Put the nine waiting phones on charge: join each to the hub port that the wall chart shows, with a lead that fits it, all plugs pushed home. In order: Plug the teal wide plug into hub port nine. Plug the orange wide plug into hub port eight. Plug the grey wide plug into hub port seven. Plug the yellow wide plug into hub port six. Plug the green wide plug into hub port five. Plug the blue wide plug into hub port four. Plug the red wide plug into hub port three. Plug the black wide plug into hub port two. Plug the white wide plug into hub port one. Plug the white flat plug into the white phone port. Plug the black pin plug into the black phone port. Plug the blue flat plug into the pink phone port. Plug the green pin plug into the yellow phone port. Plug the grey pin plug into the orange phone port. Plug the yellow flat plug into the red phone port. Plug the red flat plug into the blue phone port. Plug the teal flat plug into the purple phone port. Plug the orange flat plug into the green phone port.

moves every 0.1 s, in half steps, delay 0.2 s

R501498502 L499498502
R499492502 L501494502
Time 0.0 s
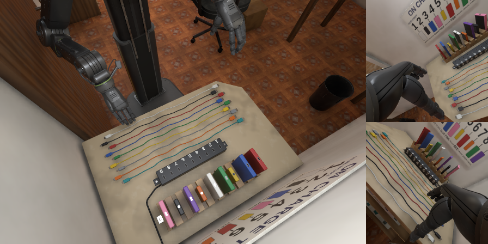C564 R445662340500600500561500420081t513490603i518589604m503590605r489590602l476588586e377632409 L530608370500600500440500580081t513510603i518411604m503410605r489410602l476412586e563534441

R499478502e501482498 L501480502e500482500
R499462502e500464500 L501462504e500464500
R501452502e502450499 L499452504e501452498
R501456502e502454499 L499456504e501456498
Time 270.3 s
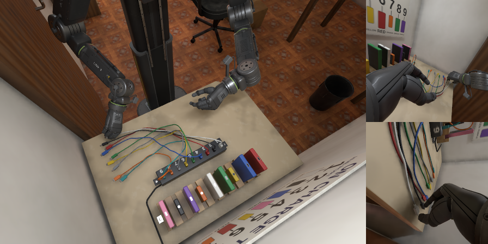C564 R425681325436574482527500404009t512524604i513554605m505537563r491534556l482533550e396622406 L508645341417551522528505596012t513478605i512444605m505464562r492466556l482467550e557627428

hold
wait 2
R501510504499500504500
R503522503500500506500
R505528503500500506500
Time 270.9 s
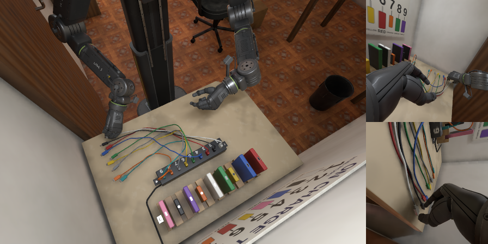C564 R425681325436574482527500404009t512524604i513554605m505537563r491534556l482533550e396622406 L508645341417551522528505596012t513478605i512444605m505464562r492466556l482467550e557627428

R505526503499500504500
R503522503
R501520504
R499522504t501501500 L501500502
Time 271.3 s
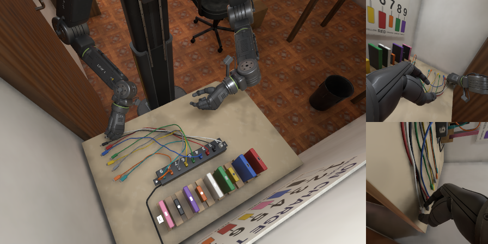C564 R426685325433572481527500404009t512524604i513554605m505537563r491534556l482533550e399624405 L508645341417551522528505596012t513478605i512444605m505464562r492466556l482467550e557627428

R499528504t501503500i500498500
R499528502t502505500i501496500
Rt502505500
Rt502505500i501495500
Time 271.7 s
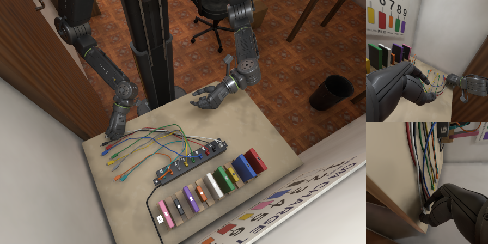C564 R426686325432571480527498404008t511525604i512555605m505537563r491534556l482533550e400624405 L508644342417551522528506596012t513478605i512444605m505464562r492466556l482467550e557627428

Rt502505500i501495500
Rt502505500i501494500
Rt502506500i501494500
Rt502506500i501493500
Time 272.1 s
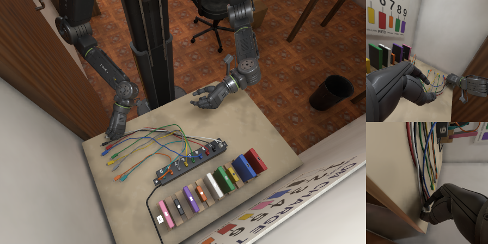C564 R426686325432571479527497404004t511528605i512554606m505537562r491534556l482533550e400624405 L509645342417551522528506596012t513478605i512444605m505464562r492466556l482467550e557627428

Rt502504498i501494498
Rt503512495i503486495m500500498r500500498l500500498
Rt504519492i504479491m500500497l501500498
Rt504520491i505476490r500500497
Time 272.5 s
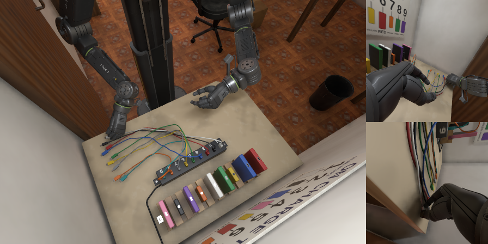C564 R426685325432570479527497404001t511531605i512553607m505537562r491534556l482533550e400625405 L509644342417551522528506596012t513478605i512444605m505464562r492466556l482467550e557627428

Rm500500497l501501498
Rr500500498l501500498
R497526503m500500497r500500498l500500498
R497518503r500500498l500500498
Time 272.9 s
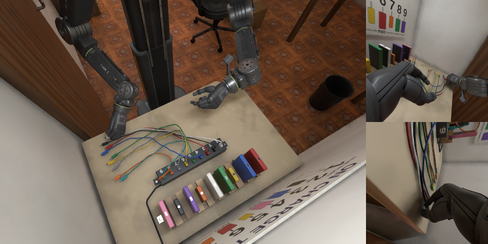C564 R426686325432570479527497404000t512534604i512553606m505537559r492534553l482533548e400625405 L509644342417551522528506596012t513478605i512444605m505464562r492466556l482467550e557627428

R497508503
R497500503m500500498r500500498l500500498
R499492502
R499480504
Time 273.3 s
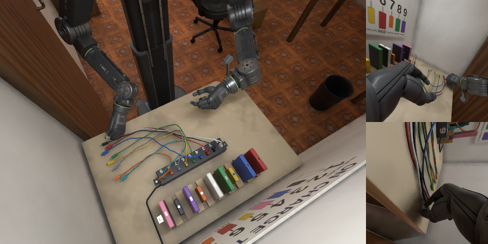C564 R426685325433571480527498404000t512534604i512553606m505537557r492533551l482533545e400624405 L508645342417551522528505596012t513478605i512444605m505464562r492466556l482467550e557627428

R499468504m500500498r500501498l500501499 L499498504
R499470504t502513495i503484494m500500498
Rt501508498i502489497l500501499
Rt502509497m500501499r500501499l500501499
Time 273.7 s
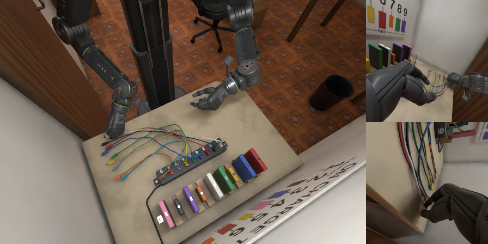C564 R426682325433572481527500404000t512533604i513552606m505537554r492534548l482534544e399623406 L508645341417551522528505596012t513478605i512444605m505464562r492466556l482467550e557627428

hold
Rt502511496r500501499
hold
R507488502501498498500
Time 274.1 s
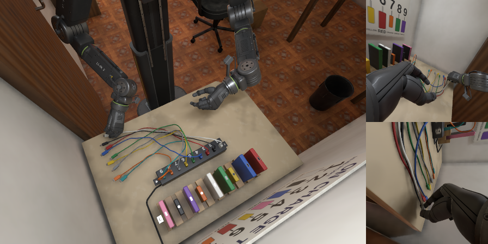C564 R426681325433572481527500404000t512532604i513552606m505538553r492535547l482535543e398623406 L508645341417551522528505596012t513478605i512444605m505464562r492466556l482467550e557627428

R519470501506496490500
R538452502512492482500e500500506
R558442507518488474500e504502505
R575440514520484467500e504502499
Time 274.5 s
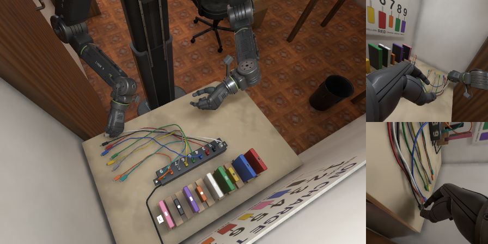C564 R428678325436574482528501404000t512532604i513552606m505538553r492535547l482535543e398623406 L508645341417551522528505596012t513478605i512444605m505464562r492466556l482467550e557627428

R584442520521482465500t502511496i502488496r500501500e499500488
R586448524521480465500t502513495i502486495e497500480
R584454524523478464500t502515494i502484494
R580458525523476464500t502518493i502483494
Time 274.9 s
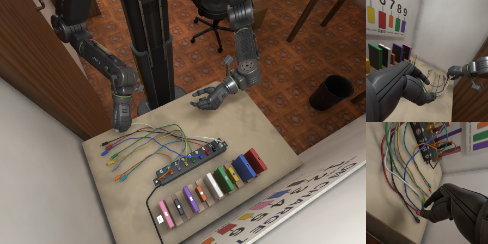C564 R440669327452586486538506408000t512532604i513552606m505538553r492536547l482535543e398623406 L508645341417551522528505596012t513478605i512444605m505464562r492466556l482467550e557627428

R576460527523474464500t503520491i503481492e488496466
R575462529522474467500t503521490i504479491e482492457
R572464528522472467500
R570466528522472467500t503520491
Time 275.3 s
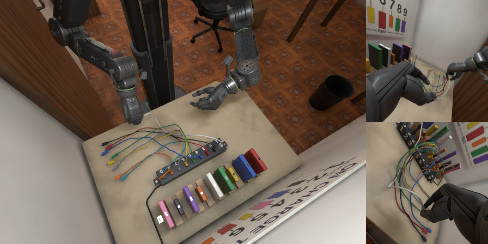C564 R455662331471596493552509415000t512533604i513552606m505538553r492536547l482535543e397623402 L508645341417551522528505596012t513478605i512444605m505464562r492466556l482467550e557627428

R568470527522472467500
R568470527522472467500
R566470527522472467500
R565472525522472467500
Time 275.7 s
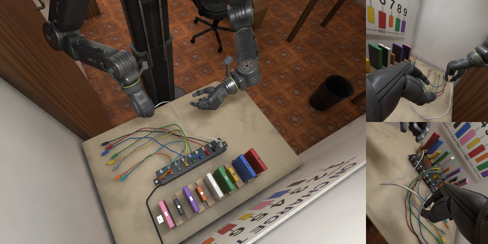C564 R467657336490600501566508426000t512533604i513552606m505538553r492536547l482535543e394622395 L508645341417551522528505596012t513478605i512444605m505464562r492466556l482467550e557627428

R561474525522472467500
R558476521522472467500
R553480520522472467500
R550482517521472465500
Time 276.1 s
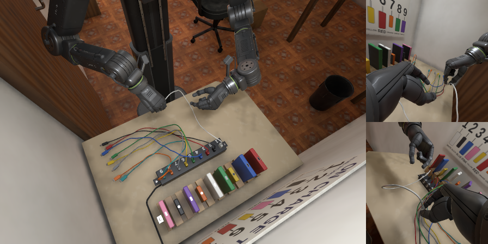C564 R479652340507599513579502438000t512533604i513552606m505538553r492536547l482535543e395622389 L508645341417551522528505596012t513478605i512444605m505464562r492466556l482467550e557627428

R547484514521472465500
R543486511522474467500
R537490506522474467500
R530492504522474469500
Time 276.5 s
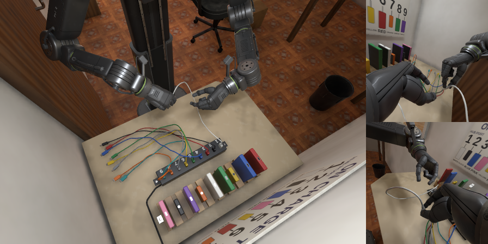C564 R488649343523593528588493452000t512533604i513552606m505538553r492536547l482535543e396621383 L508645341417551522528505596012t513478605i512444605m505464562r492466556l482467550e557627428

R527496501522472467500
R522498498524472466500 L495504504498500499500
R517502495524474466500 L485510506495500497500e509496502
R511502495520478474500 L475516507495502495500e509496502
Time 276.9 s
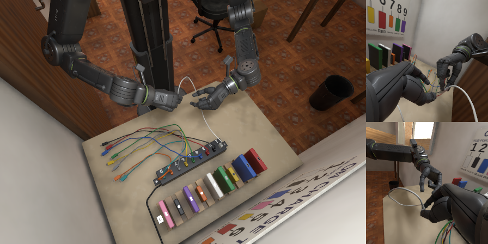C564 R493648344533584544592481465000t512533604i513552606m505538553r492536547l482535543e398622377 L508645341417551522528505596012t513478605i512444605m505464562r492466556l482467550e557627428

R506500498 L472520510e505498503
R502498501504494493500t504520491 L475516509
Rt504518493i503482493
Rt503512496i501488496 L493502504
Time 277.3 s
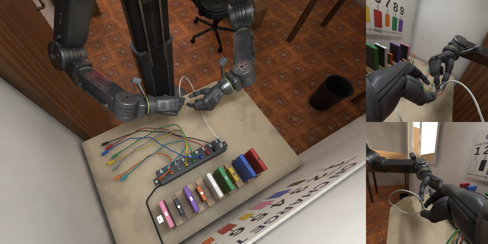C564 R495648343538573556592472474000t512533604i513552606m505538553r492536547l482535543e403624374 L505648342418553521529507595012t513478605i512444605m505464562r492466556l482467550e558627428

Rt503510496i501490497
hold
Rt502511496
hold
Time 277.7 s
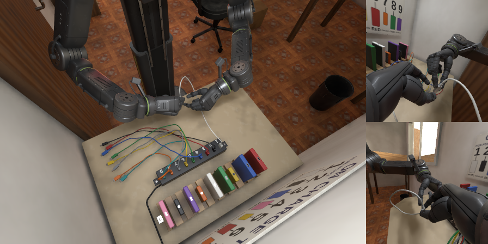C564 R495648344539573556592471474000t513532604i513552606m505538553r492536547l482535543e403624374 L503649342418553521529507595012t513478605i512444605m505464562r492466556l482467550e557627429

hold
L490508507499504513500
L480516510498508523500
L474520509499508527500
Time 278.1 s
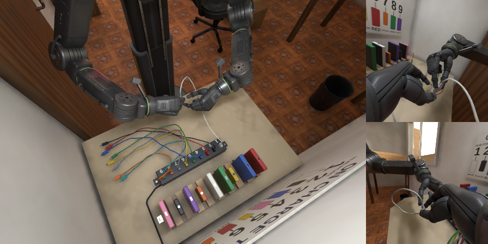C564 R495648343539573556592471474000t514532604i513552606m505538553r492536547l482535543e403624374 L503649342418553521529507595012t513478605i512444605m505464562r492466556l482467550e557627429

L474516509500506521500
L481510507499504513500
L491504507500502506500
Rt500511496
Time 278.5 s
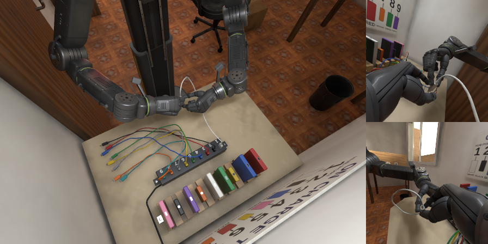C564 R495648343539573556592471474000t514532604i513552606m505538553r492536547l482535543e403624374 L499651344413542525532511594012t513478605i512444605m505464562r492466556l482467550e552629428

Lt500496500i500502500
Lt500494500i501504500
hold
Lt499495500i500504500
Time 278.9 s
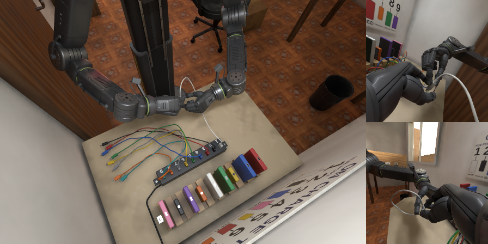C564 R495648343539573556592471474000t513532604i513552606m505538553r492536547l482535543e403624374 L498652344412540525533512594010t513477605i513445605m505464562r492466556l482467550e551629428

Lt500496500i500504500
Lt500495500i500504500
Lt500495500i500504500
Lt500495500i501504500
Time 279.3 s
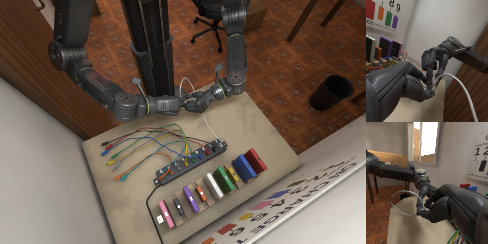C564 R495648343539573556592471474000t513532604i513552606m505538553r492536547l482535543e403624374 L498652344412540525533512594002t513471605i513450605m505464562r492466556l482467550e551629428

Lt500498500i500501500
Lt501492497i502508497m500500499r500500499l501500499
Lt502484493i503516493m500500497r500500497l501500498
Lt502480490i503520490
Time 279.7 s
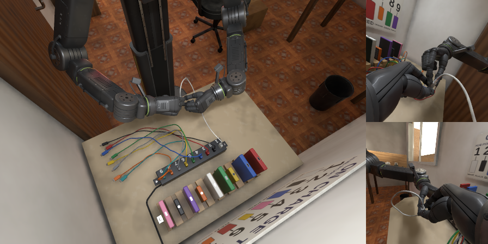C564 R495648343539573556592471474000t513532604i513552606m505538553r492536547l482535543e403624374 L498652344412540525533512594000t513468605i513451606m505464562r492466556l482467550e551629428

Lt502481491m500500497l501500498
Li501520491m500500497r500500498l501500498
Rt500507498i502489497 L501498502t504482492r500500498
Ri501493497 Lt508483493m500500497r500500498l500500498
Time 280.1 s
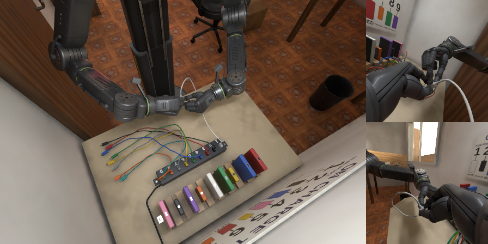C564 R495647343539573556592471474000t513538602i513548605m505538553r492536547l482535543e403624374 L498652344412540525533512594000t510465603i517453605m505464559r492466553l483467548e551629428

Rt500504499i501492497
Rt499498502i499503501m500499510r500498509l501498507 Lt509482492m500500497r500500498l500500498
Rt499499502
Rt500502499i501495498m500499507r500499506
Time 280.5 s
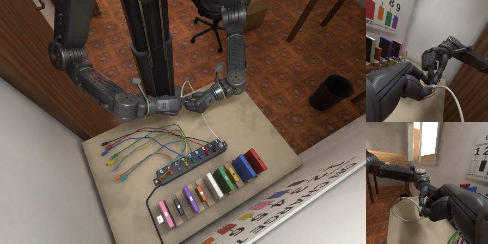C564 R495648343539573556592471474000t513538603i514547604m505538553r492536547l482535543e403624374 L498652344412540525533512594000t509465603i516453605m505464556r492467551l482467546e551629427

Rt502513494i503484494m500500499r500500499l500500499 Lt510481492m500499499r500499498l500499498
Rt503519491i504479491
Rt501511495i502486495m500500497l501500498 Lt511481492m500499499
Rt500501499i500496499m500500497r500500498l501500498
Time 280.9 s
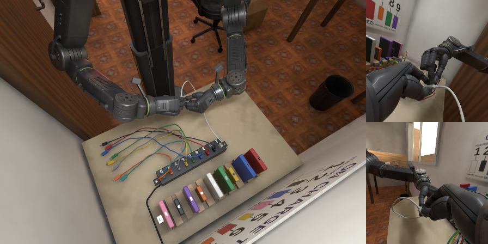C564 R495648343539573556592471474000t513538603i514546605m505537561r492534554l482533548e403624374 L498652344412540525533512594000t509465603i516453605m505463554r492466549l482466544e551629427

Rt501499500i501498499r500500498 Lt511481491r500499499l500499500
Rm500500497r500500498l500500498
Rr499501498l499501499
Rm500500499r499501499
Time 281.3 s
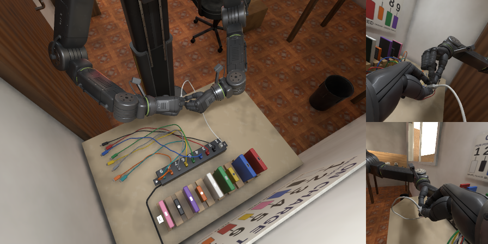C564 R495647343539573556592471474000t512536603i514546605m506537557r492534551l483533546e403624374 L498652344412540525533512594000t511466604i516453605m505462553r492465548l482466543e551629428

Rm500500501l500500501 Lt511480491r499499499
Rr500500501
Rt500502499
hold
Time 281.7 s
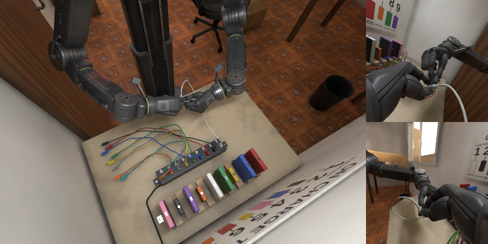C564 R495647343539573556592471474000t513536603i514546605m506537556r491535550l482534545e403624374 L498652344412540525533512594000t511466604i516453605m505462553r491464547l482465543e551629428

Ri500497499 Lt511479491
hold
Rt501503500i500496499
R499498502
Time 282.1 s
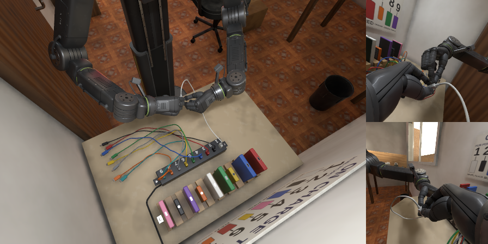C564 R495647343539573556592471474000t512536603i514546605m506537557r492535551l482533546e403624374 L498652344412540525533512594000t512467604i516454605m505462553r491464547l482465543e551629428

R498496501t500502500i500497499
R495490497t500497500i500501500m500500502r500500501l500500501
R494488493t500491500i499506500m500500504r500500502l500500502
R494486493t500488500i499508500m500500504l500500503
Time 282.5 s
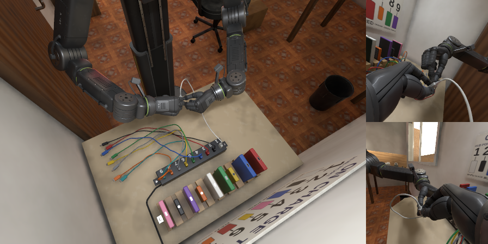C564 R495647343539573556592471474000t512537604i514546605m506537557r492535551l482533546e403624374 L498652344412540525533512594000t515468605i516454605m505462553r491464547l482465543e551629428

R494486493t500490501i499508500m500499503r500500502
Ri499506500m500500502r500500502
Rl500500501 Lt500480490i502518491
Ri500500501 Lt497481491
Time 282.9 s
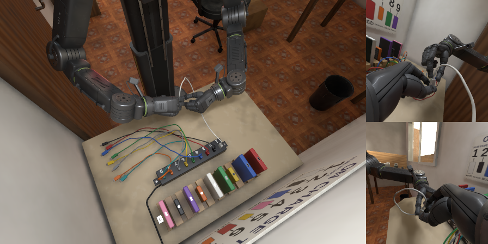C564 R494645342539573556592471474008t512525604i513555605m506536562r492535553l482533549e402623372 L498652344412540525532512594000t522467605i515454605m505462553r491464547l482465543e551629427

Rr500499501 Lt492485494
Ri500499500 Lt489486494
hold
hold
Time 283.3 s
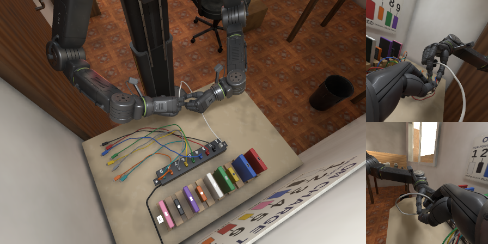C564 R494645341539573556592471474010t512524605i513556606m506537562r492534555l482533550e402623372 L498652344412540525533512594000t527460602i514457604m505462553r491464547l482465543e551629427

hold
hold
hold
hold
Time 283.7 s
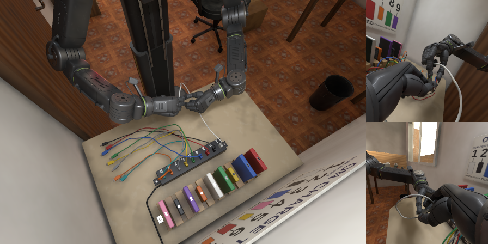C564 R494645341539573556592471474010t512524605i513555605m506537562r492534555l482533550e402623372 L498652344412540525533512594000t527460602i514457604m505462553r491464547l482465543e551629427

hold
hold
hold
hold
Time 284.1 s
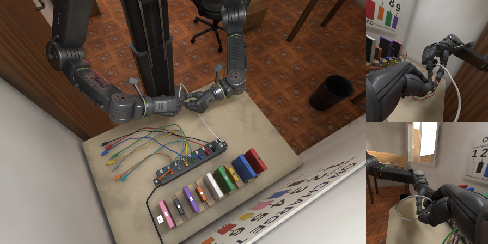C564 R494645341539573556592471474010t512524605i513555605m506537562r492534555l482533550e402623372 L498652344412540525533512594000t527460602i514457604m505462553r491464547l482465543e551629427

R501498502
R504498501t500498500i500501500 Lt488490496i502512495
R506496500 Lt488493497i502510496
Lt488494498i502509496
